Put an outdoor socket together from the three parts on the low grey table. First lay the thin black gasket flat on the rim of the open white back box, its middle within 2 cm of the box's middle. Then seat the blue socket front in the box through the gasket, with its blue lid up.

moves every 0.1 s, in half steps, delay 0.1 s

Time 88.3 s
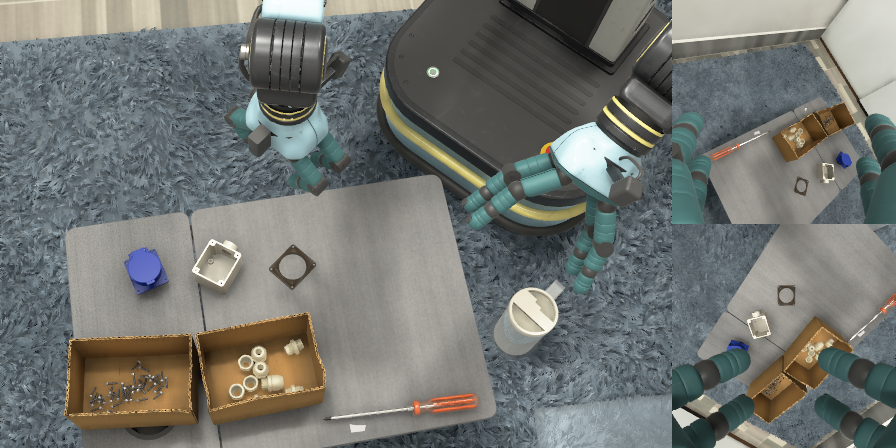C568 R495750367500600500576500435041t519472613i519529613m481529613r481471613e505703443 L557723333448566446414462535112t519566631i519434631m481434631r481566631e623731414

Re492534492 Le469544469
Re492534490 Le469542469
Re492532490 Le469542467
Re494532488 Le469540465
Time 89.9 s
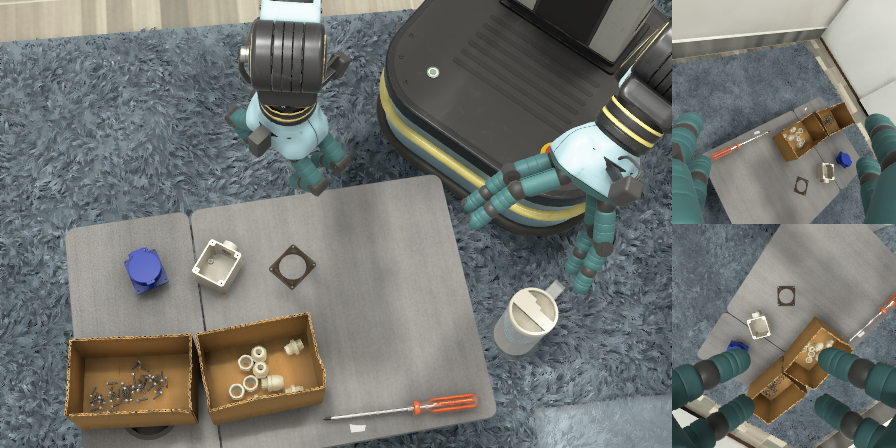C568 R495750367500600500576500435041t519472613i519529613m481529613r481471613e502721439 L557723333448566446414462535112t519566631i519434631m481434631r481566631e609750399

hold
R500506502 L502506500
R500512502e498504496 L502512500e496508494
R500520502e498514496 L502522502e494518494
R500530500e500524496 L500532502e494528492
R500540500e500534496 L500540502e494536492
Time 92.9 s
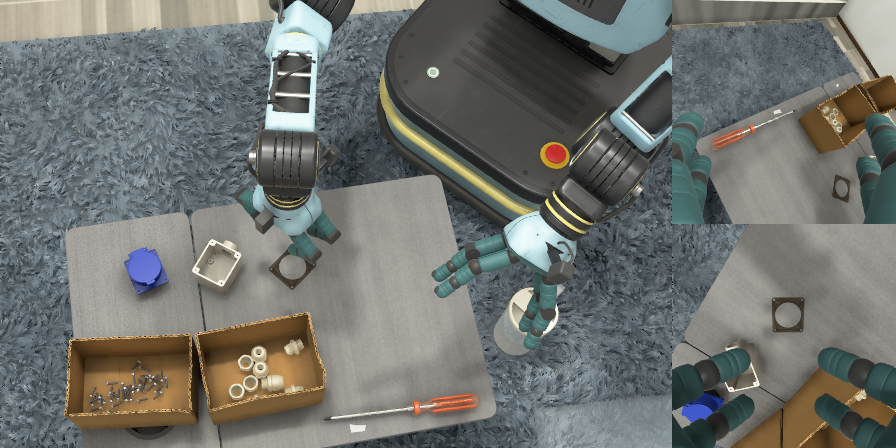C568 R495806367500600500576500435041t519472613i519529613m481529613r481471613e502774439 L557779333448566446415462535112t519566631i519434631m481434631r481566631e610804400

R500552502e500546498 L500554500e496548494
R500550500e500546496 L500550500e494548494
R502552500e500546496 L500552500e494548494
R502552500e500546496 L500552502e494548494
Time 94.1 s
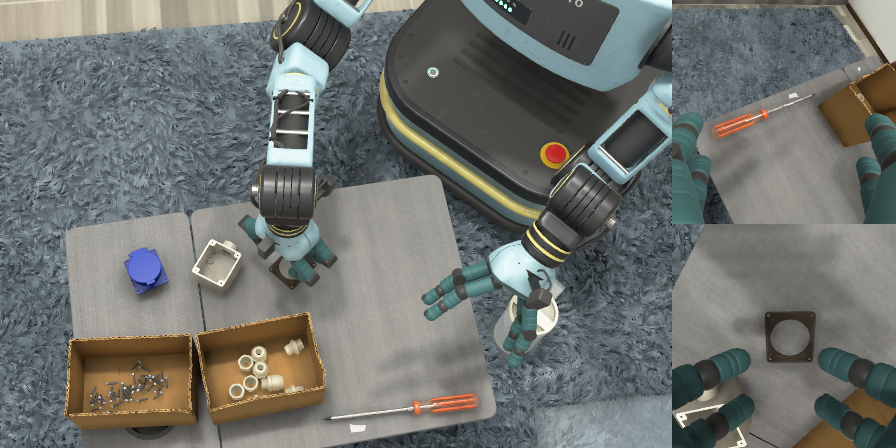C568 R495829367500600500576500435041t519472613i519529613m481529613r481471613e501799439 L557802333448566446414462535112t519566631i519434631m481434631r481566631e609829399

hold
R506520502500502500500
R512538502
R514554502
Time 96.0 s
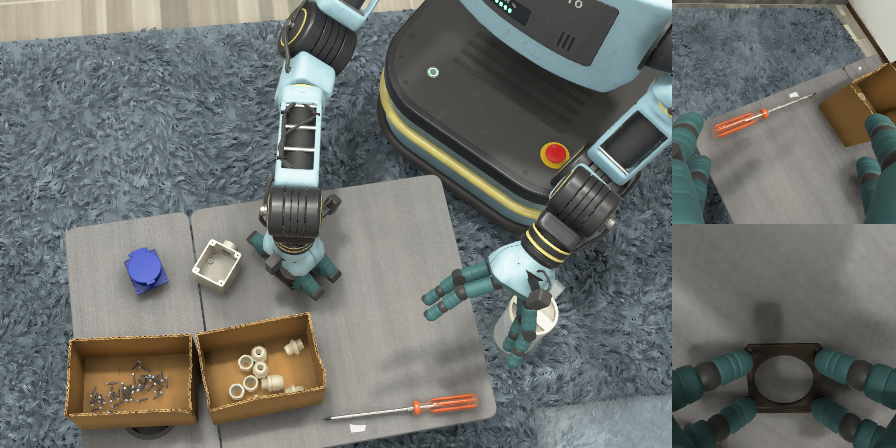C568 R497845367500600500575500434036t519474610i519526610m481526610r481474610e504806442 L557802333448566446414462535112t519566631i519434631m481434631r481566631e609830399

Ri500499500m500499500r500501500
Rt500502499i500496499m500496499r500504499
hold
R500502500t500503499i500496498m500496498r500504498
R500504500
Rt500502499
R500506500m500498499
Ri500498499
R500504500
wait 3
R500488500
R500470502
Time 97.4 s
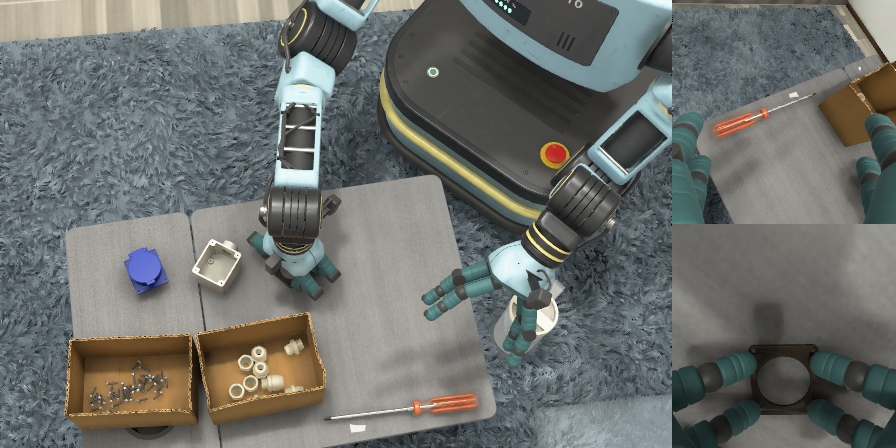C568 R497845367500600500575500434031t519476609i519523609m481524609r481476609e504806442 L557802333448566446415462535112t519566631i519434631m481434631r481566631e609830399

R500444500500498500500
R496426500500494500500
R484408498500486500500e475450483
R466402497500480500500e460428485
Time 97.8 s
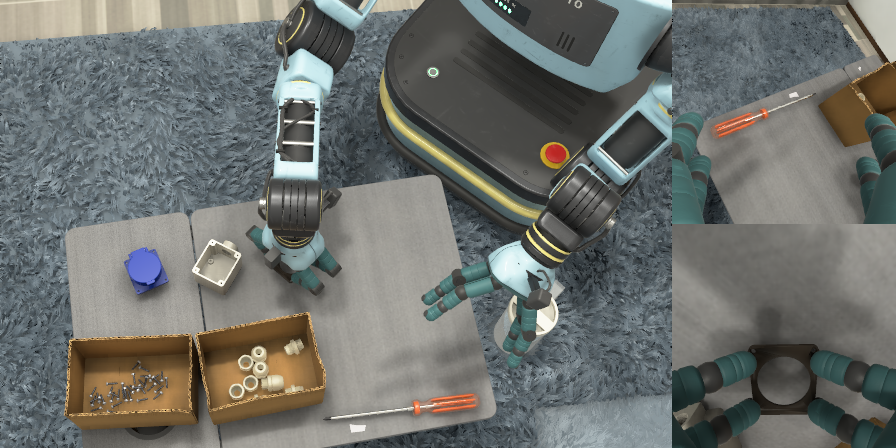C568 R497837367500600500576500435031t519476609i519524609m481524609r481476609e503803440 L557802333448566446415462535112t519566631i519434631m481434631r481566631e609830399

R432424494500478500500e454416489
R402456493500478498500
R388484491500480498500
R392500493500482500500
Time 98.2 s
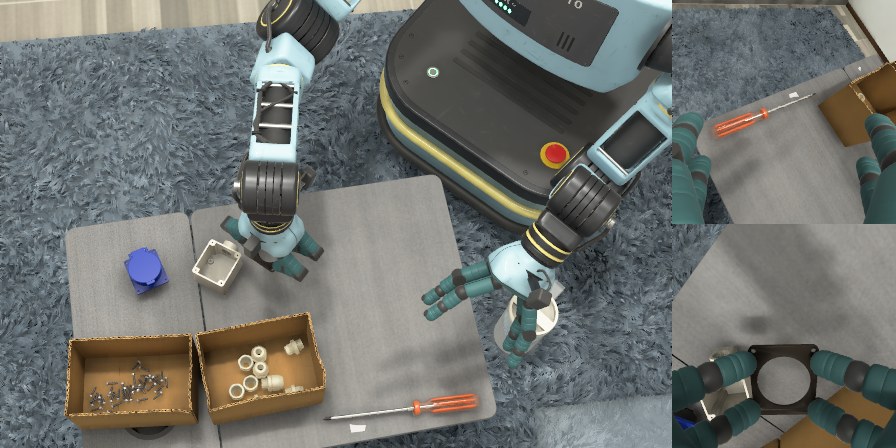C568 R487824366500600500583500445031t519476609i519524609m481524609r481476609e496791439 L557802333448566446415462535112t519566631i519434631m481434631r481566631e609830399

R412510493498484502500
R432514496498488502500
R460512497
hold
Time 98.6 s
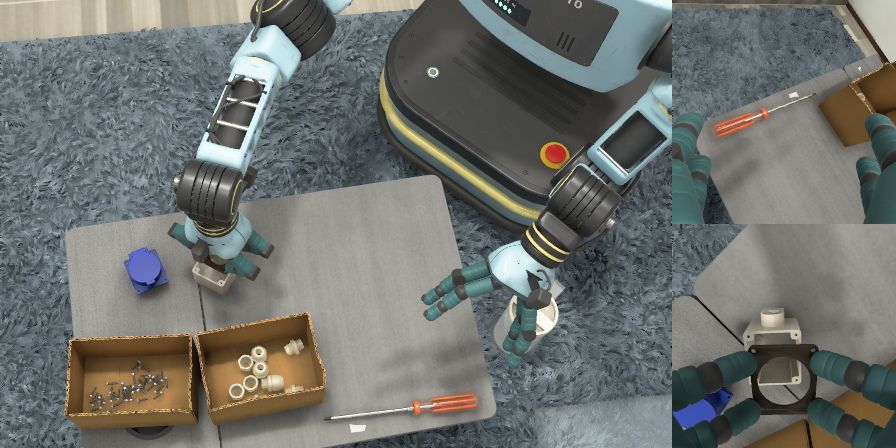C568 R470824365501600500589499454031t519476609i519524609m481524609r481476609e496781435 L557802333448566446414462535112t519566631i519434631m481434631r481566631e609830399

R494504500
hold
hold
hold
hold
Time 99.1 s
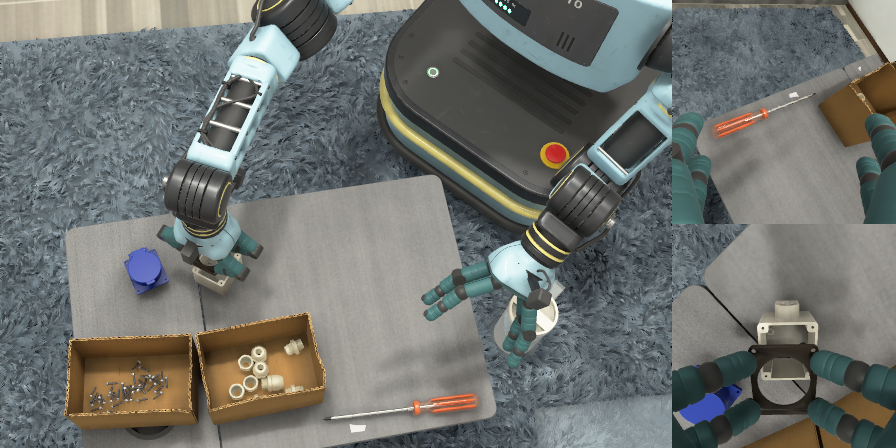C568 R468825364500600500589500454031t519476609i519524609m481524609r481476609e496781435 L557802333448566446414462535112t519566631i519434631m481434631r481566631e609830399

R502502500
hold
R502502500
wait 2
R504518502
R508532502
R508542502
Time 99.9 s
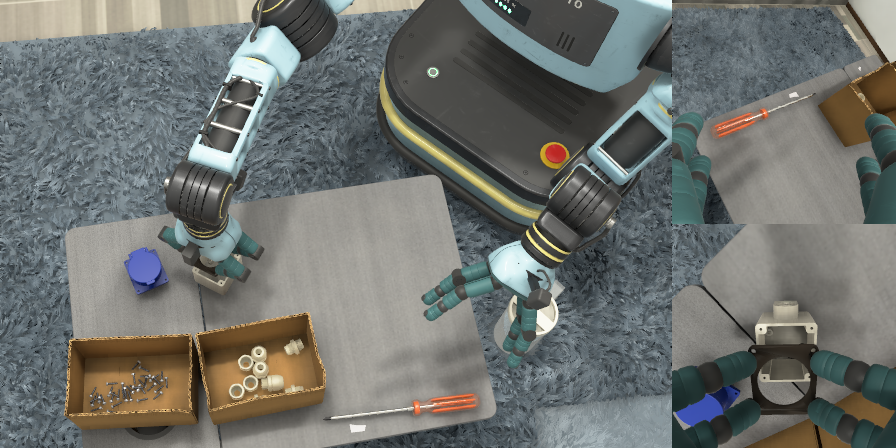C568 R469827364500600500589500454031t519476609i519524609m481524609r481476609e496783435 L557802333448566446415462535112t519566631i519434631m481434631r481566631e609830399

R504538502500498502500
R502532502
R500524502
hold
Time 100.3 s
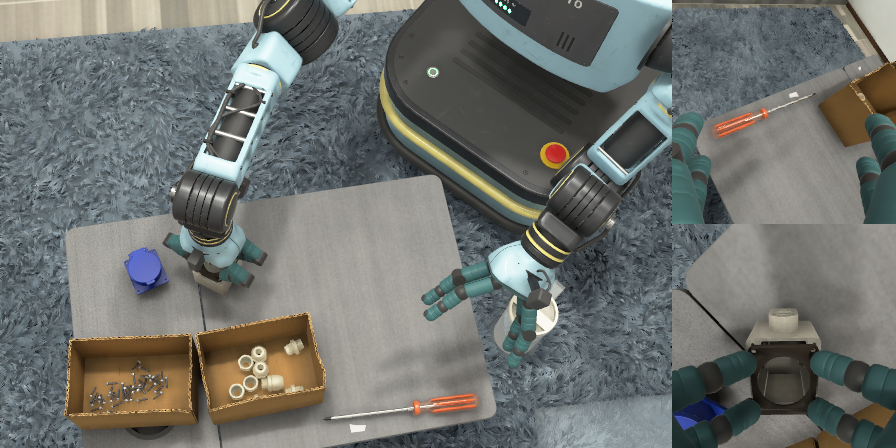C568 R470832364500600500589500455031t519476609i519524609m481524609r481476609e496785436 L557802333448566446414462535112t519566631i519434631m481434631r481566631e609830399

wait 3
Ri500499500m500499500r500501500
Rt500501500i500501500m500501500r500501500
Rt500498501i500502501m500502501r500498501
R502502500t500497502i500503502m500503502r500497502
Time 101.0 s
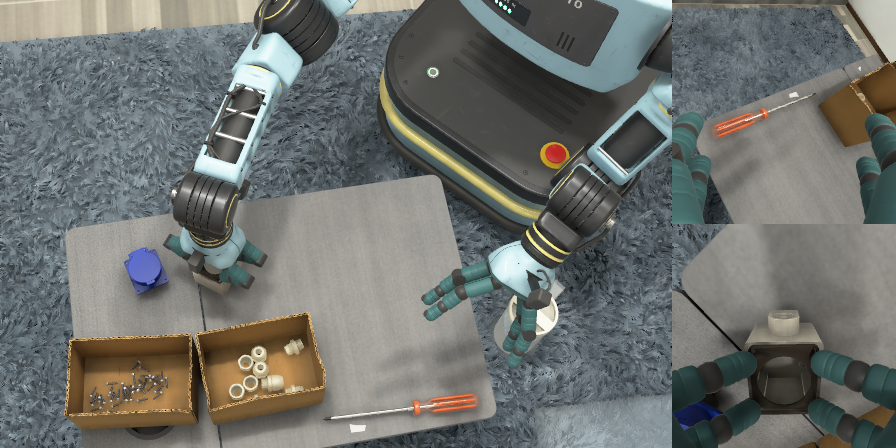C568 R470834365500600500589500455032t519476609i519524609m481524609r481476609e496786436 L557802333448566446414462535112t519566631i519434631m481434631r481566631e609830399

Rr500496502
Rt500498502
Rt500499501
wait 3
R500486502
R500472502
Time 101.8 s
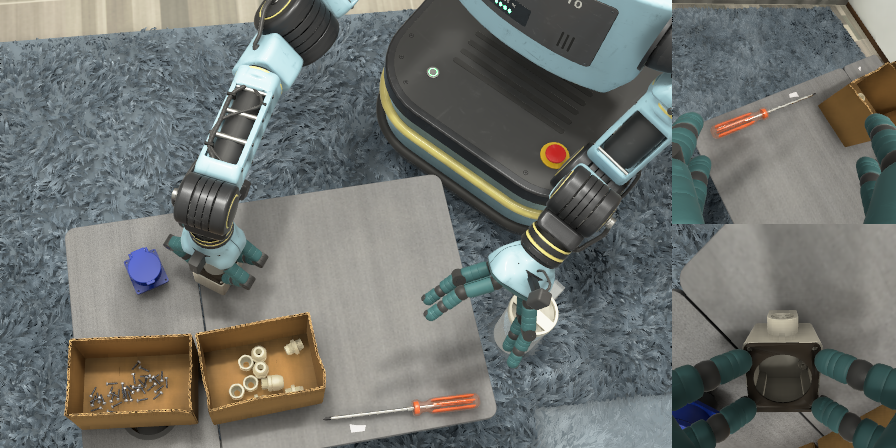C568 R470834364500600500589500455038t519473611i519526611m481527611r481473611e497786436 L557802333448566446414462535112t519566631i519434631m481434631r481566631e609830399

R500452502
R500442500
R502452500
hold
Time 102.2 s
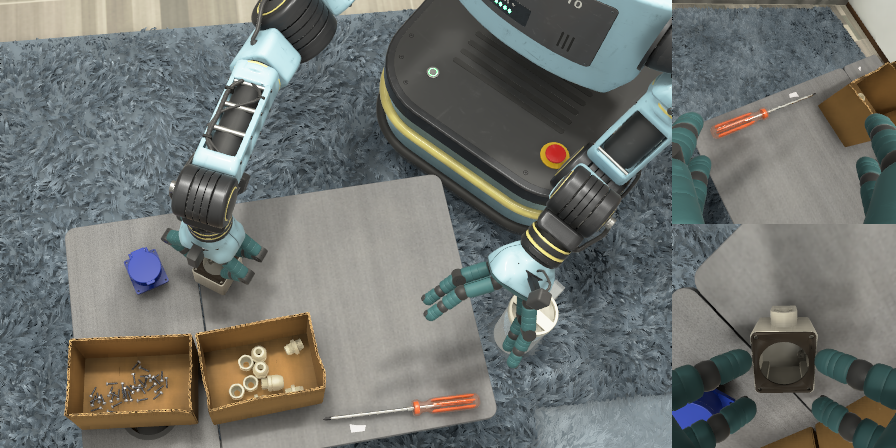C568 R469826364499600500589500455038t519473611i519527611m481527611r481473611e496782436 L557802333448566446415462535112t519566631i519434631m481434631r481566631e609830399

hold
hold
hold
Rt500498503i500502503m500502503r500498503
Rt500490511i500511511m500511511r500489511
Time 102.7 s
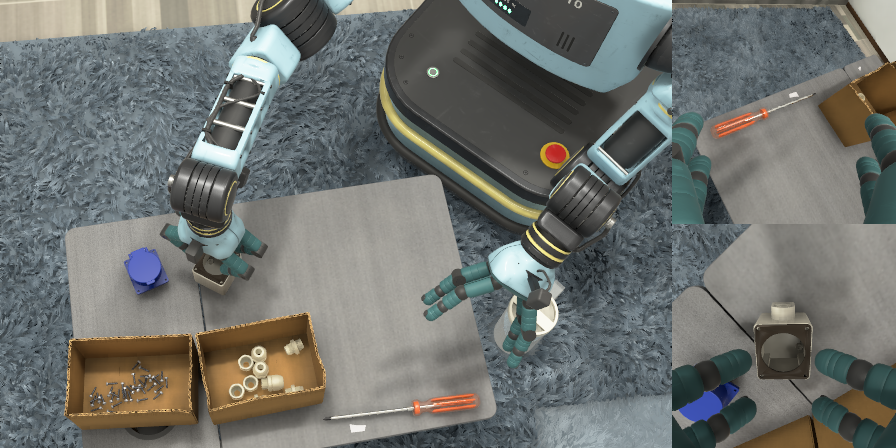C568 R470824364500600500589500455038t519473612i519527611m481527611r481473611e496782435 L557802333448566446414462535112t519566631i519434631m481434631r481566631e609830399

Rt500477518i500525519m500525519r500475519
Rt500469516i500533517m500533517r500467517
Rt500475509i500528510m500528510r500472510
hold
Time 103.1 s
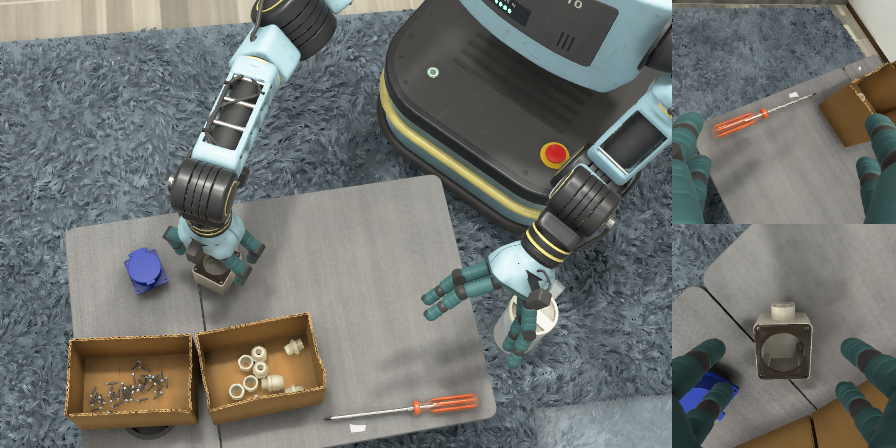C568 R470824364500600500589500455092t519445631i519553630m481553630r481446630e496782435 L557802333448566446414462535112t519566631i519434631m481434631r481566631e609830399

Rt500492500i500508500m500508500r500492500
Ri500504500
hold
R494498500498498500500t500512500i500488500m500488500r500512500
R486496500494496502500i500488500m500488500
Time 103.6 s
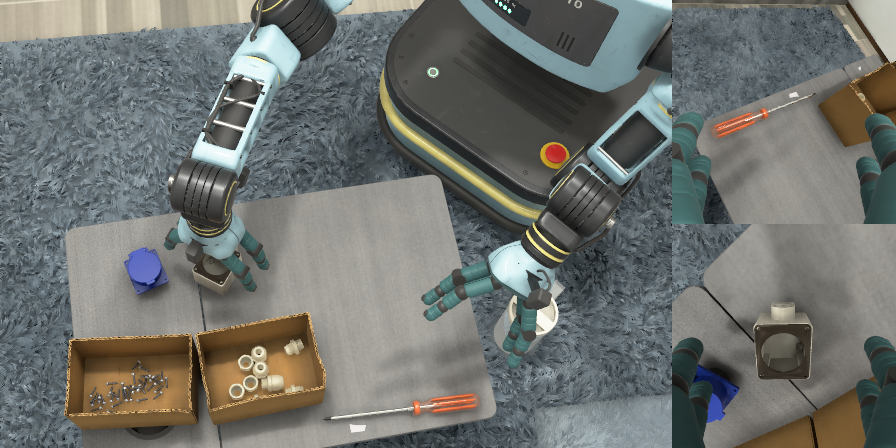C568 R470824364500600500589500455112t519434631i519566631m481565631r481434631e496782435 L557802333448566446414462535112t519566631i519434631m481434631r481566631e609830399

R476490501488492504500i500489500m500489500r500511500
R470488499484488508500t500510499i500490499m500490499r500510499
R462484499478486509500t500504500i500497500m500498500r500502500
R456482497476482511500t500503501i500494501m500494501r500506501
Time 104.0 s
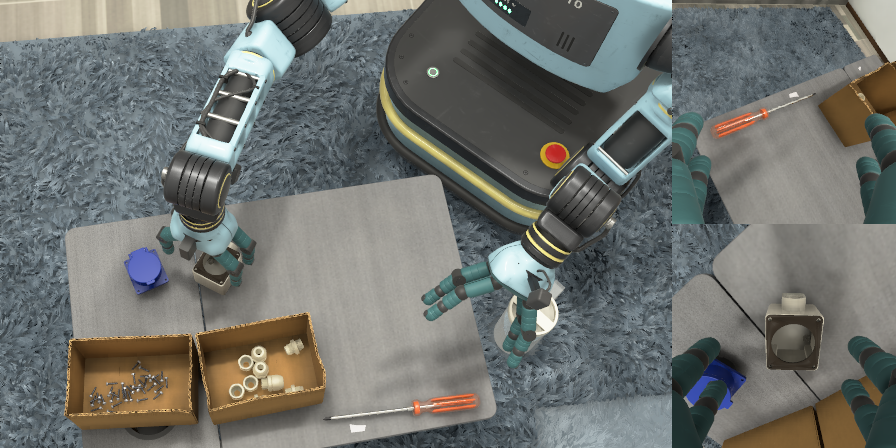C568 R465822364497600493592500460086t519450631i519551631m481551631r481449631e492783439 L557802333448566446415462535112t519566631i519434631m481434631r481566631e609830399

R450482499472480511500t500504500i500496500m500496500r500504500
R444482498470478511500t500503500m500496500
R442486498468478509500t500502499r500503499
R444490498470480507500r500501500
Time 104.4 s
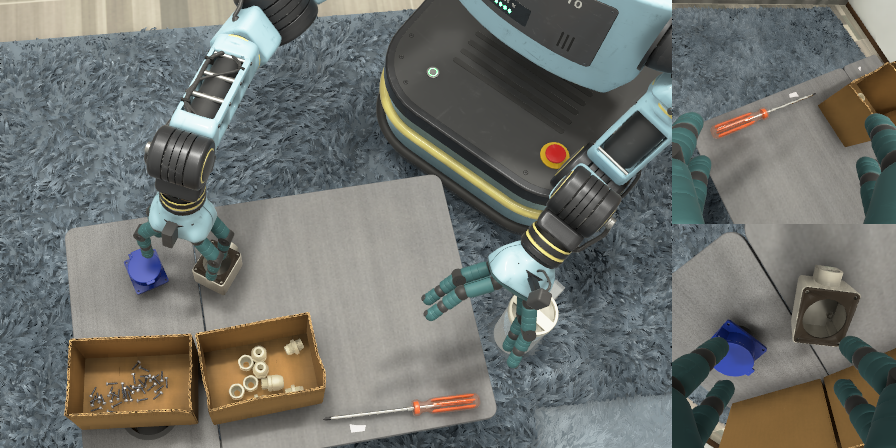C568 R458819363493598479595500469078t519453632i519547632m481547632r481453632e489785444 L557802333448566446415462535112t519566631i519434631m481434631r481566631e609830399

R450496497472482507500t500504500i500493500m500493500r500507500
R456502497476484507500t500502500i500498500m500499500r500503500
R462508499480486505500t500505500i500493500m500494500r500508500
R468508499484490502500t500499500i500502500m500502500r500498500
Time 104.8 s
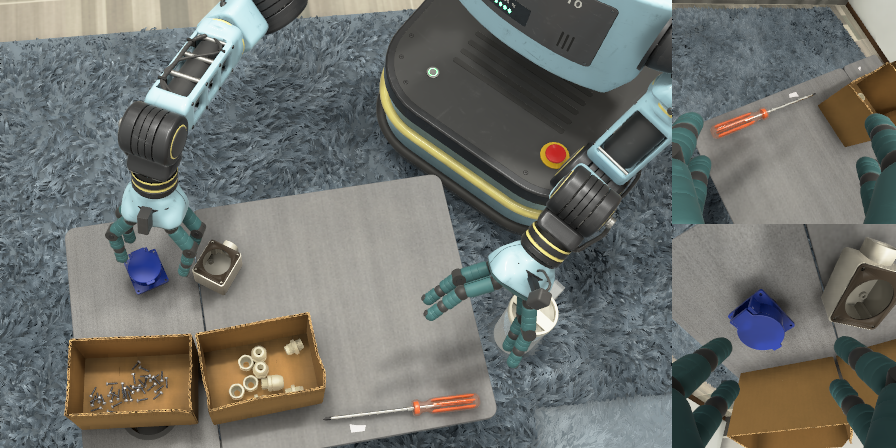C568 R449818362493592463598500481072t519456631i519543632m481543632r481457631e485787449 L557802333448566446415462535112t519566631i519434631m481434631r481566631e609830399

R478508501488494502500r500497500
hold
hold
hold
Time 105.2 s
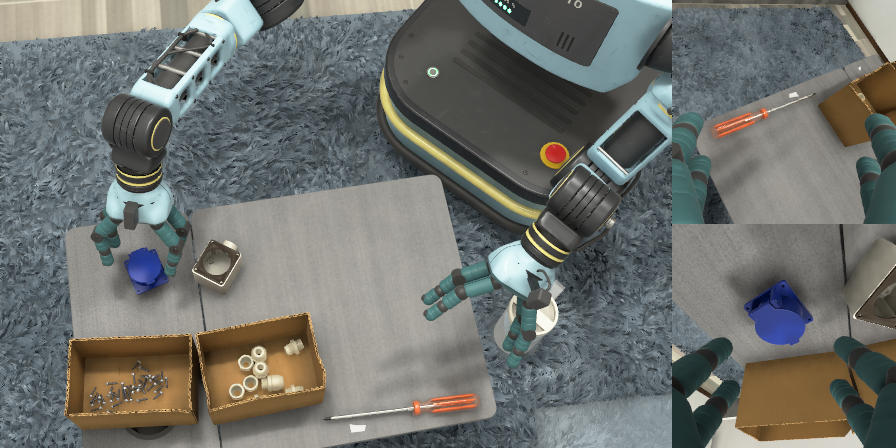C568 R444819362494589455599500486073t519455631i519544632m481545632r481456631e484788452 L557802333448566446414462535112t519566631i519434631m481434631r481566631e609830399

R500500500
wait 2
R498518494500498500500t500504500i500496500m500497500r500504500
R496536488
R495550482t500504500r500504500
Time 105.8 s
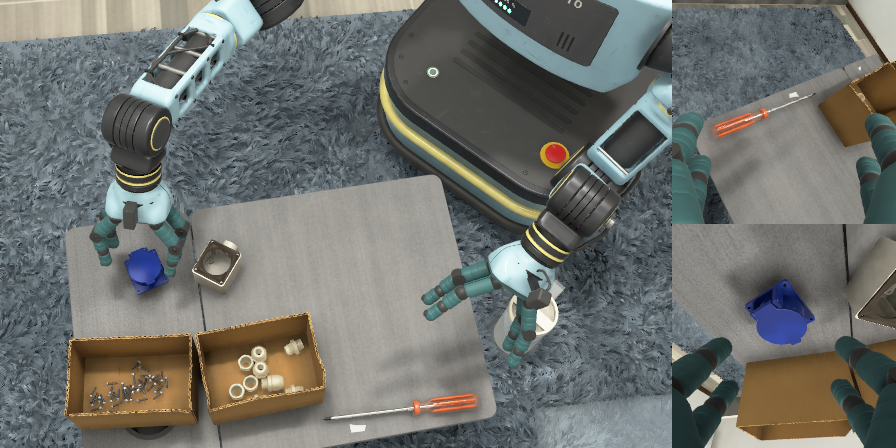C568 R444820361494589455599500486071t519457631i519544632m481544632r481457631e485788450 L557802333448566446414462535112t519566631i519434631m481434631r481566631e609830399

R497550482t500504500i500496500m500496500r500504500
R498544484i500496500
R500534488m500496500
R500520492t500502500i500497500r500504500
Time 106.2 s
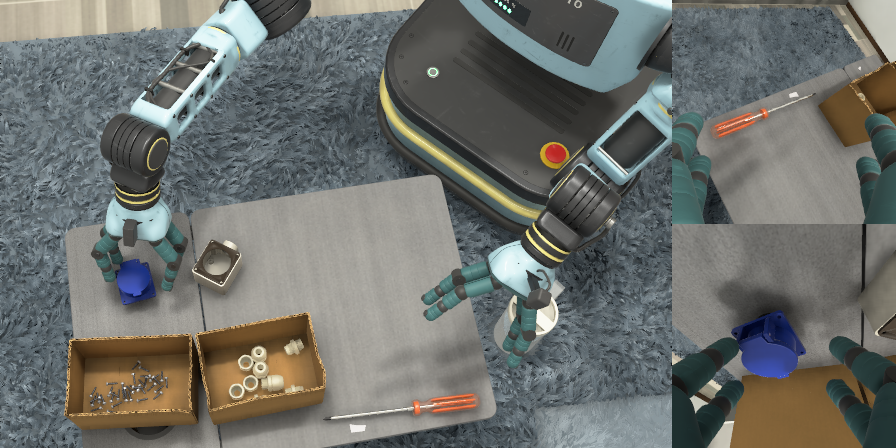C568 R443829358494589455599499486062t519461631i519539632m481541632r481461631e488788447 L557802333448566446414462535112t519566631i519434631m481434631r481566631e609830399

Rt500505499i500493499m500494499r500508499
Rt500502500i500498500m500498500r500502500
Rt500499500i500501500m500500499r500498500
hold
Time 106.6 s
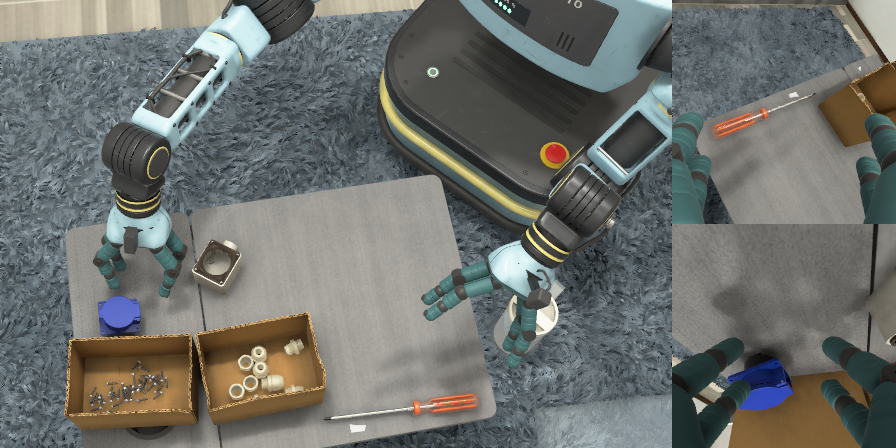C568 R443830357494589455599500486055t519464631i519535631m481537631r481465631e488788446 L557802333448566446414462535112t519566631i519434631m481434631r481566631e609830399

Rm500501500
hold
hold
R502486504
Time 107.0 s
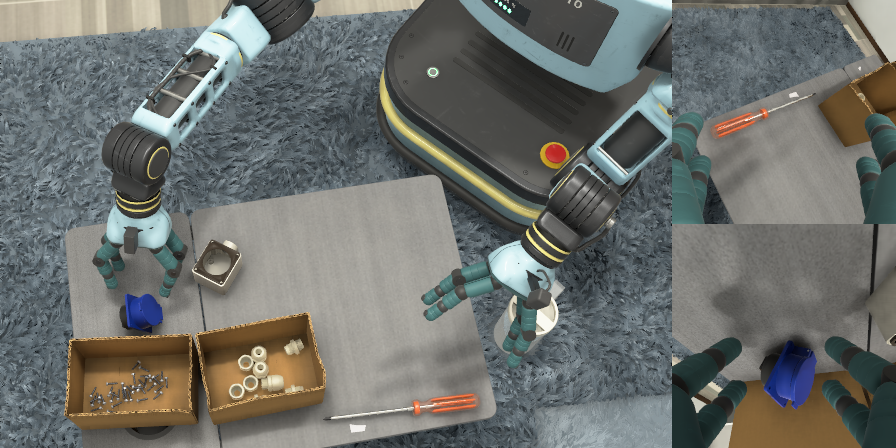C568 R443830357494589455599500486059t519462631i519537631m481538631r481462631e488788446 L557802333448566446414462535112t519566631i519434631m481434631r481566631e609830399

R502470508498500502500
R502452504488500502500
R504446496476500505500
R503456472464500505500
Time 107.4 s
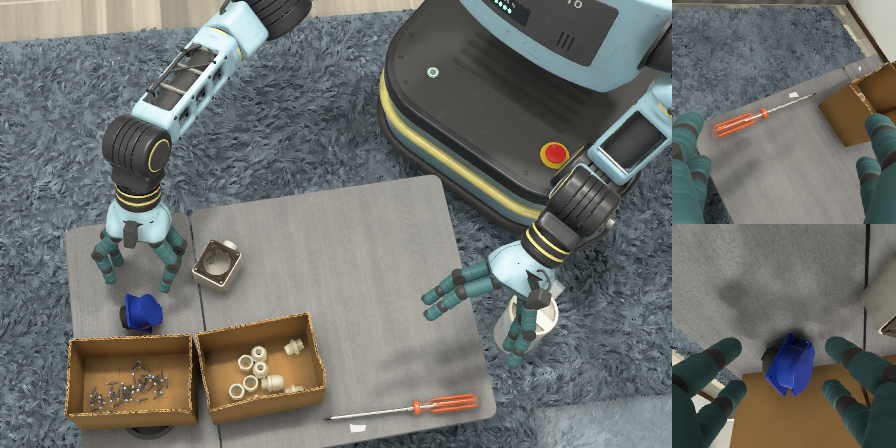C568 R443826358493588453599500486059t519462631i519537631m481538631r481462631e487789448 L557802333448566446415462535112t519566631i519434631m481434631r481566631e609830399

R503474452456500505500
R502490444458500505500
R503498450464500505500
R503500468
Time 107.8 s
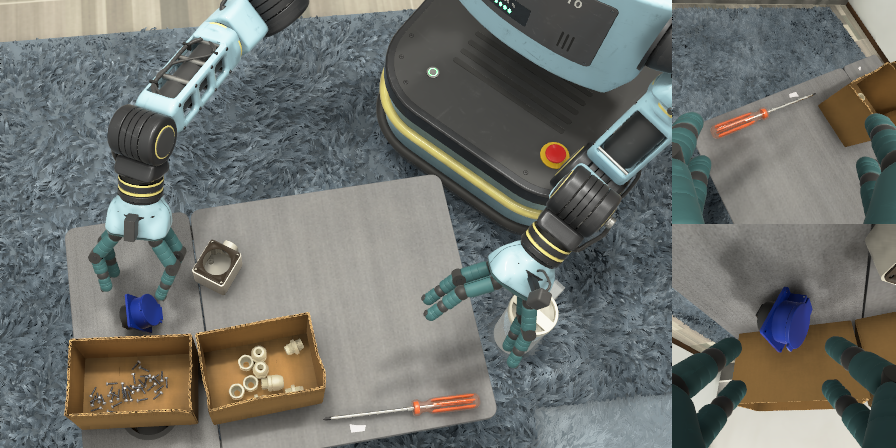C568 R443820350491574433599500486059t519462631i519537631m481538631r481462631e487794452 L557802333448566446414462535112t519566631i519434631m481434631r481566631e609830399

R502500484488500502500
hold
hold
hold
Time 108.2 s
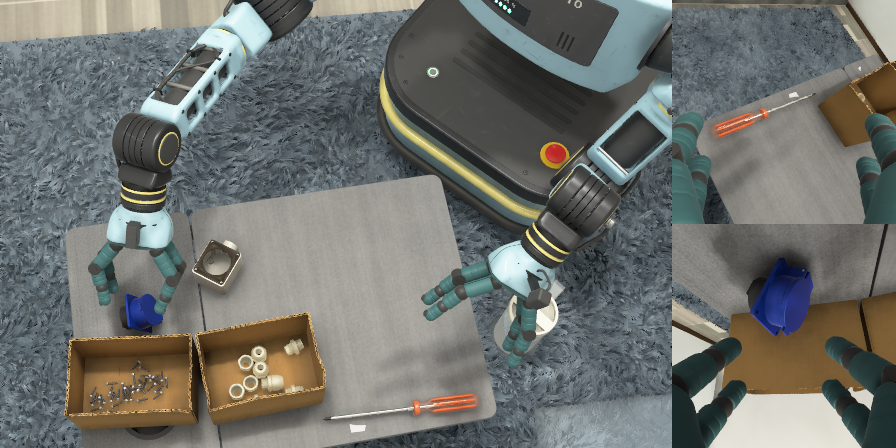C568 R444820347490569428599500486059t519462631i519537631m481538631r481462631e487795452 L557802333448566446414462535112t519566631i519434631m481434631r481566631e609830399

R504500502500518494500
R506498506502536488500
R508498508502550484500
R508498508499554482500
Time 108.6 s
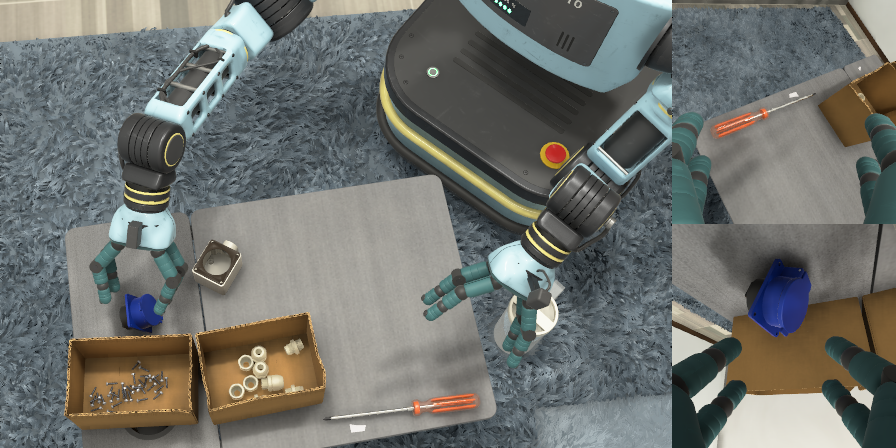C568 R444819348484570430596496474059t519462631i519537631m481538631r481462631e488797453 L557802333448566446414462535112t519566631i519434631m481434631r481566631e609830399

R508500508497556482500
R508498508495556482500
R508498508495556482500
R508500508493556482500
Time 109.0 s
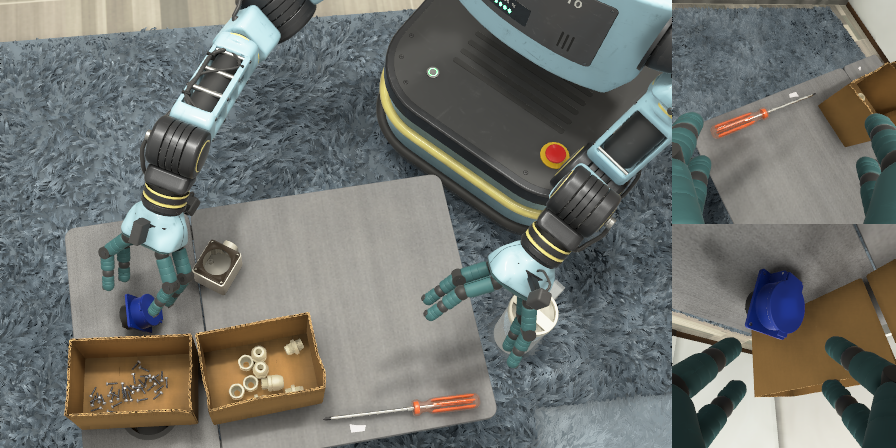C568 R445819349471571436584487448060t519462631i519537631m481538631r481462631e489799453 L557802333448566446414462535112t519566631i519434631m481434631r481566631e609830399

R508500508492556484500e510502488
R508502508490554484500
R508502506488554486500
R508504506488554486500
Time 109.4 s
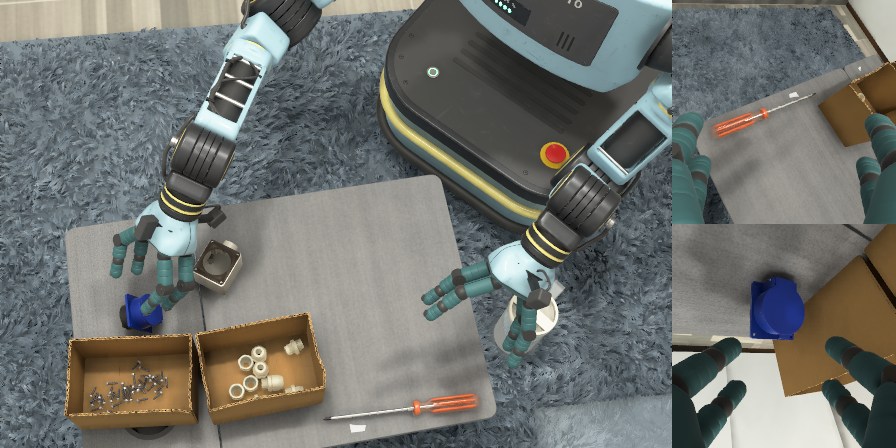C568 R446819350459572444561477424060t519462631i519537631m481538631r481462631e491801451 L557802333448566446414462535112t519566631i519434631m481434631r481566631e609830399

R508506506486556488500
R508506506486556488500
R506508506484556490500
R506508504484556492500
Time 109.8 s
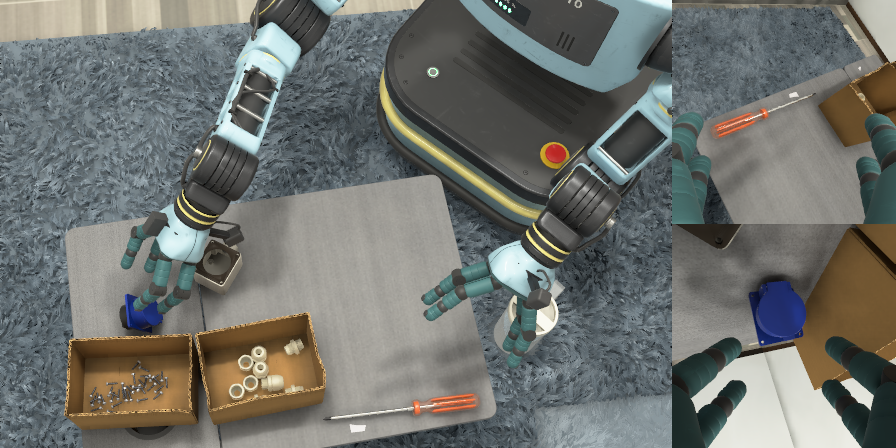C568 R447820352448572454531466411060t519462631i519537631m481538631r481462631e495802448 L557802333448566446414462535112t519566631i519434631m481434631r481566631e609830399

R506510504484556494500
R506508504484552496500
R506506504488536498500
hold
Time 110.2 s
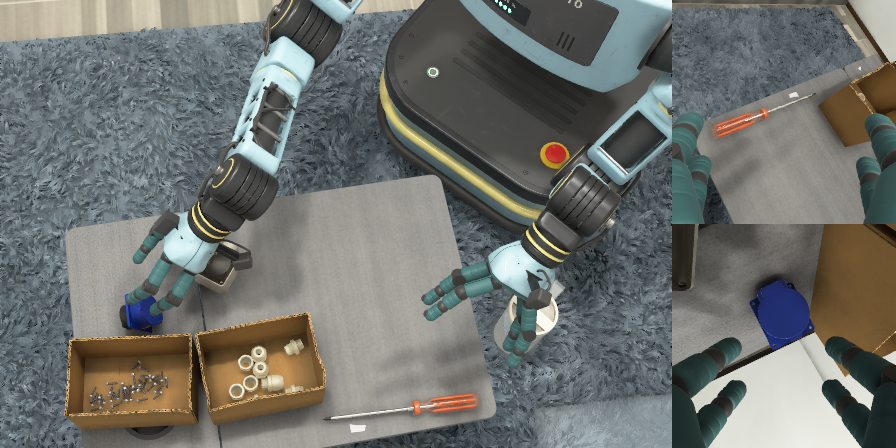C568 R447821352437570466500456410060t519462631i519537631m481538631r481462631e499802443 L557802333448566446414462535112t519566631i519434631m481434631r481566631e609830399

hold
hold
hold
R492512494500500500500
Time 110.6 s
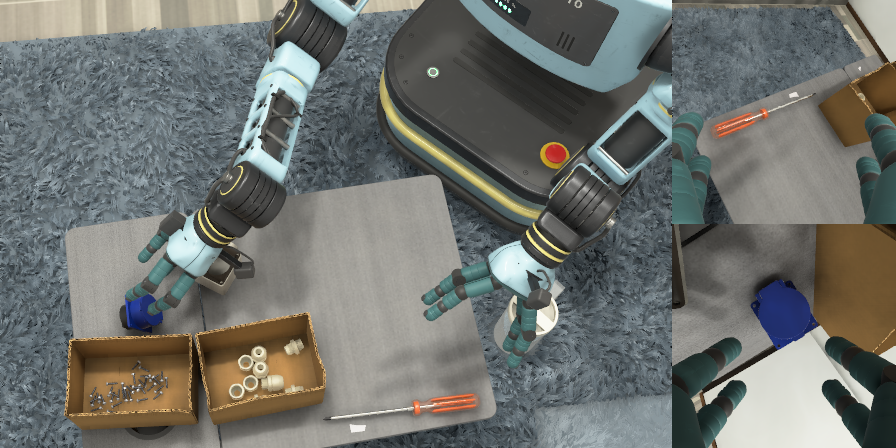C568 R448822353435570469493454412060t519462631i519537631m481538631r481462631e500802442 L557802333448566446414462535112t519566631i519434631m481434631r481566631e609830399

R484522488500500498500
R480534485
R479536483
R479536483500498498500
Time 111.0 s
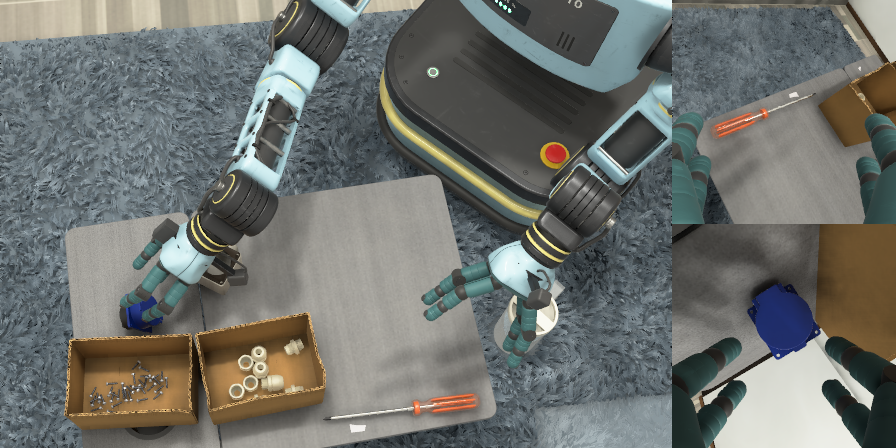C568 R445825351436570470492454411060t519462631i519537631m481538631r481462631e501801441 L557802333448566446414462535112t519566631i519434631m481434631r481566631e609830399

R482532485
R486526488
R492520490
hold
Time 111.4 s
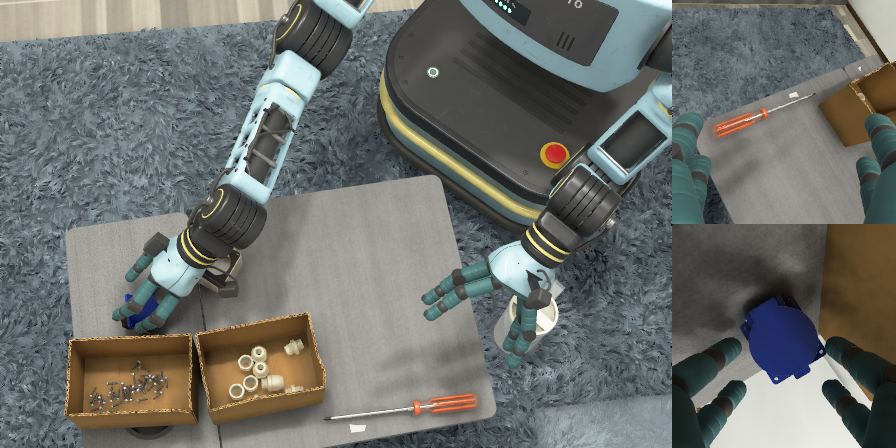C568 R442831348436571469492455411060t519462631i519537631m481538631r481462631e502798438 L557802333448566446414462535112t519566631i519434631m481434631r481566631e609830399

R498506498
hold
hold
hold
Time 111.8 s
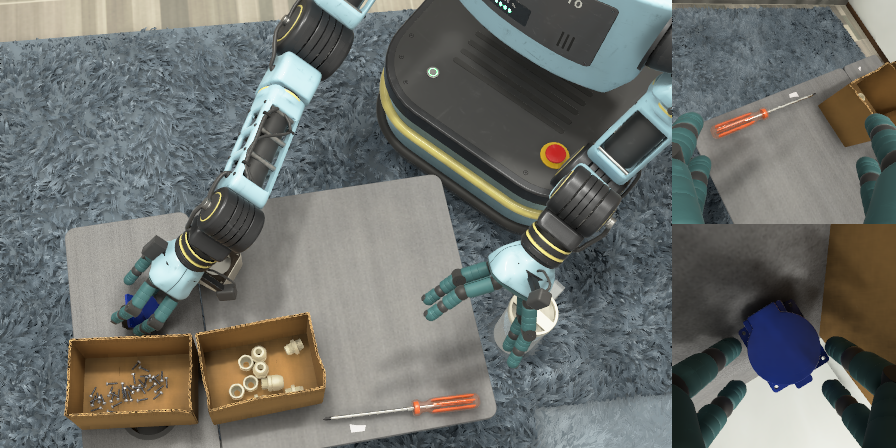C568 R442832348436571469492454411060t519462631i519537631m481538631r481462631e502797437 L557802333448566446414462535112t519566631i519434631m481434631r481566631e609830399

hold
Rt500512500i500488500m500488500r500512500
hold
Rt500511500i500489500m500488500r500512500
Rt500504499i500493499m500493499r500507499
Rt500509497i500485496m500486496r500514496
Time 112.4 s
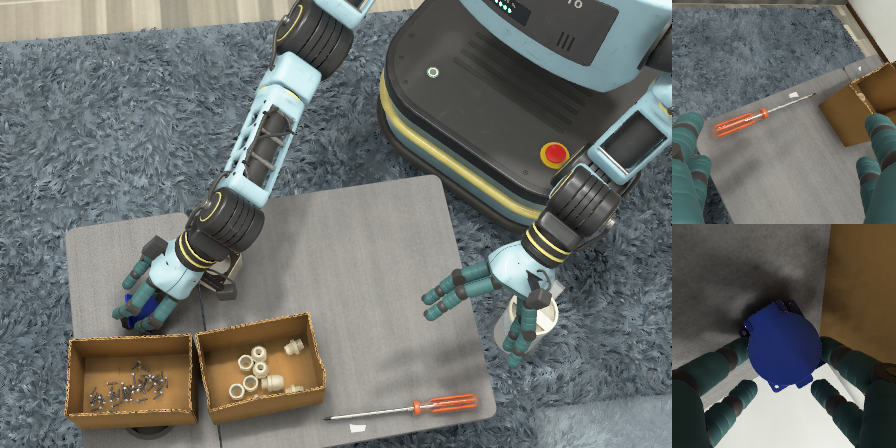C568 R442832348436571469492454411040t519472631i519528632m481528631r481472631e502797437 L557802333448566446415462535112t519566631i519434631m481434631r481566631e609830399

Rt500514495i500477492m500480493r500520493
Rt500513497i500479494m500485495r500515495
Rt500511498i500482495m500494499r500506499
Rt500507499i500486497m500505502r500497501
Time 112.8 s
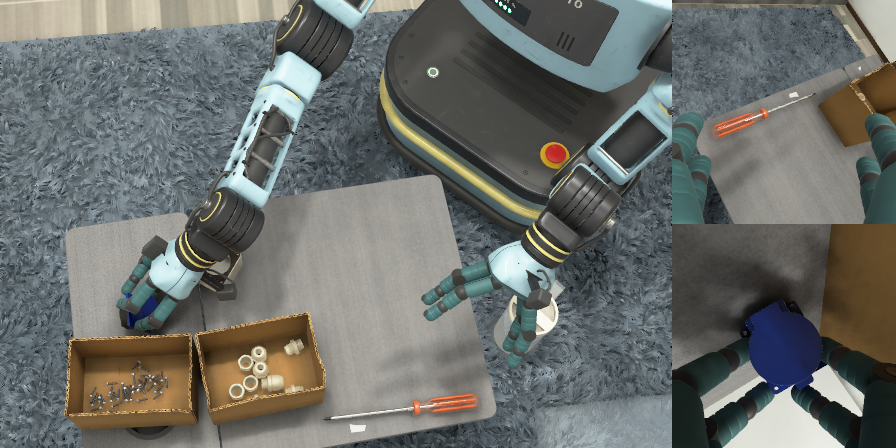C568 R442832348436571469492454411038t518474630i519528631m481511626r481486628e502797437 L557802333448566446414462535112t519566631i519434631m481434631r481566631e609830399

Rt500506499i500488497m500508503r500495502
Rt500504500i500491498m500509503r500494502
Rt500503500i500492498m500507502
R500498500
